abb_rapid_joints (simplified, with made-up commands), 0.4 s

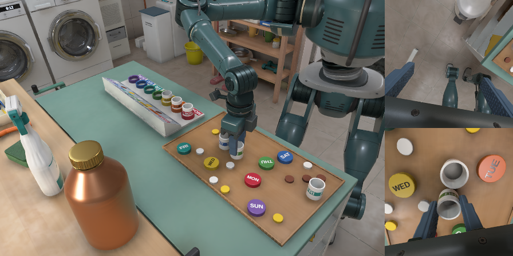R joints 99 47 -113 104 -87 73 -29, 454 -222 41, 0 0 -100, -99 11 0, 35. L joints 115 51 -98 101 -72 98 -130, 446 242 235, 0 0 -100, 0 -100 0, 110. Torso joints 332. Base. Camera 1046 -31 596, -69 -38 -62, -45 89 -5
T_ROB_R: MoveAbsJ [99.4,47.4,-113.0,103.8,-87.5,73.0,-28.8], v10, fine, tool0;
T_ROB_R: g_MoveTo 34.8;
T_ROB_L: MoveAbsJ [115.0,51.0,-98.1,101.0,-72.4,98.3,-129.7], v10, fine, tool0;
T_ROB_L: g_MoveTo 110.0;
Set_torso [332.0];
Set_base [0.0,0.0,0.0];

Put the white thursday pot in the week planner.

T_ROB_R: MoveAbsJ [104.5,49.0,-111.8,105.2,-83.5,77.3,-29.3], v150, fine, tool0;
T_ROB_R: g_MoveTo 33.1;
T_ROB_L: MoveAbsJ [115.0,51.1,-98.1,101.1,-72.4,98.2,-129.7], v10, fine, tool0;
Set_base [-0.1,0.0,0.0];
